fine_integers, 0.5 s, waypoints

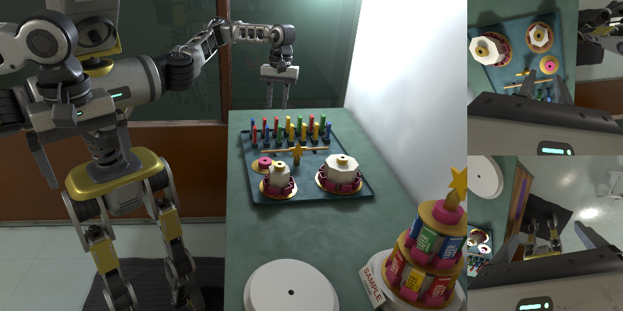R 389 -108 1220, 0 0 -100, 0 -100 0, 110. L 182 491 1093, 9 -12 -99, -80 -60 0, 36. Base. Camera 887 -159 1525, -69 47 -55, 57 82 -2
38872,-10798,121993,-31407,9,5,11000,18177,49122,109257,27408,-13812,2077,3583,0,0,0

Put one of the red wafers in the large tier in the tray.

38860,-10802,121985,-31411,12,6,11000,14997,58187,105140,30595,-4959,2919,3583,-2,3,1
